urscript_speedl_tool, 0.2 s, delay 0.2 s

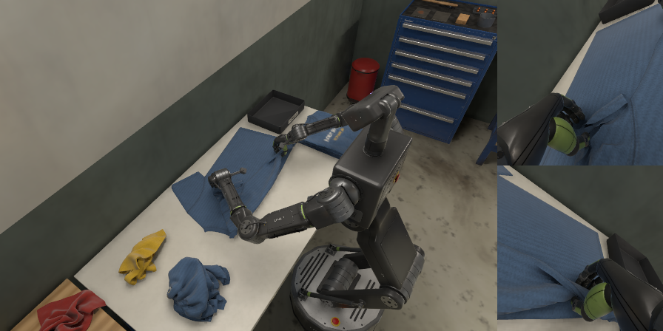R 98 1272 1282, 0 100 0, -68 0 73, 24, tips 16 31 123, 21 68 125, 4 72 125, -12 69 122, -28 71 109. L -197 1262 1049, 0 100 0, 38 0 -92, 25, tips 15 -29 124, 21 -68 125, 4 -69 125, -12 -67 122, -28 -69 110. Base. Camera 1294, -4 73 69, 100 6 0

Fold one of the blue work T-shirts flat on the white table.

speedl(in_tool([0.000, 0.000, 0.000, 0.00, 0.00, 0.00]), a=5) # right
rq_move(213) # right
set_thumb([0.000, 0.006, 0.000]) # right
set_index([0.000, -0.012, 0.000]) # right
set_middle([0.000, -0.013, 0.000]) # right
set_ring([0.000, -0.011, 0.000]) # right
set_little([0.000, -0.008, 0.000]) # right
speedl(in_tool([0.000, 0.000, 0.000, 0.00, 0.00, 0.00]), a=5) # left
rq_move(193) # left
set_thumb([-0.001, 0.010, 0.002]) # left
set_index([0.000, 0.006, 0.000]) # left
set_middle([0.000, 0.008, 0.000]) # left
set_ring([0.000, -0.015, 0.000]) # left
set_little([0.000, -0.016, -0.001]) # left
set_base([0.000, 0.000, 0.00])
